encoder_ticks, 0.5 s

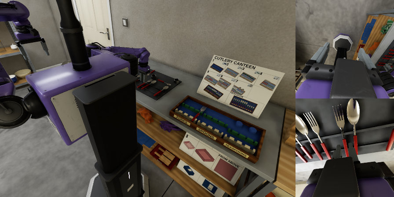R joints 92 -12 -80 132 124 -98 -2, 217 -517 919, 0 0 -100, -100 -2 0, 25. L joints 146 2 41 71 8 -101 69, 523 39 1182, 0 0 -100, 0 -100 0, 94. Torso joints 757. Base. Camera -465 210 1486, 52 -60 -60, -74 -67 3
3096,1916,1134,3548,3464,933,2030,25,3708,2069,2516,2854,2140,902,2834,94,757,0,0,2048

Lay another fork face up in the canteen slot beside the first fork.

3074,1925,1191,3535,3501,976,2006,25,3708,2069,2516,2855,2140,903,2834,94,757,0,0,2048
